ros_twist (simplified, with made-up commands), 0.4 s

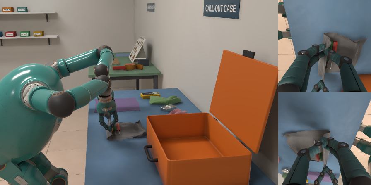R 397 -225 867, 10 21 -97, -99 0 -10, 0, tips 0 -3 145, 12 -4 144, -12 5 147. L 399 -60 871, 11 0 -99, 99 1 11, 0, tips 0 6 146, 12 -5 147, -12 -5 148. Base. Camera 346 -1591 1419, 13 95 -27, 99 -14 -1

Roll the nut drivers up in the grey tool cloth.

right_twist: {linear: {x: 0.000, y: 0.000, z: 0.000}, angular: {x: 0.00, y: 0.00, z: 0.00}}
right_gripper: {position: 0.000}
right_thumb: {thumb_x: 0.000, thumb_y: 0.000, thumb_z: 0.000}
right_index: {index_x: 0.000, index_y: 0.000, index_z: 0.000}
right_middle: {middle_x: 0.000, middle_y: 0.000, middle_z: 0.000}
left_twist: {linear: {x: 0.000, y: 0.000, z: 0.000}, angular: {x: 0.00, y: 0.00, z: 0.00}}
left_gripper: {position: 0.001}
left_thumb: {thumb_x: 0.000, thumb_y: 0.000, thumb_z: 0.000}
left_index: {index_x: 0.000, index_y: 0.000, index_z: 0.000}
left_middle: {middle_x: 0.000, middle_y: 0.000, middle_z: 0.000}
cmd_vel: {linear: {x: 0.000, y: 0.000}, angular: {z: 0.000}}
